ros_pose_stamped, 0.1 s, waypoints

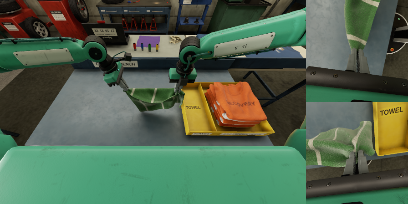R 475 -127 1091, -1 1 -100, 0 -100 -1, 7. L 479 141 1102, -1 -30 -95, -100 4 0, 3. Base. Head 0 56. Camera 127 0 1496, 56 0 -83, 0 -100 0
right_pose: {position: {x: 0.4746, y: -0.1270, z: 1.0908}, orientation: {x: -1.000, y: 0.001, z: 0.003, w: 0.003}}
right_gripper: {position: 0.0067}
left_pose: {position: {x: 0.4790, y: 0.1405, z: 1.1022}, orientation: {x: 0.684, y: -0.714, z: 0.104, w: 0.109}}
left_gripper: {position: 0.0035}
base: {forward: 0.0000, left: 0.0000, turn_left: 0.000}
head: {pan: 0.001, tilt: 0.976}

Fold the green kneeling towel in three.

right_pose: {position: {x: 0.4746, y: -0.1270, z: 1.0898}, orientation: {x: -1.000, y: 0.003, z: -0.001, w: 0.002}}
right_gripper: {position: 0.0063}
left_pose: {position: {x: 0.4789, y: 0.1404, z: 1.1017}, orientation: {x: 0.683, y: -0.715, z: 0.104, w: 0.109}}
left_gripper: {position: 0.0000}
base: {forward: 0.0000, left: 0.0007, turn_left: 0.000}
head: {pan: 0.008, tilt: 0.976}
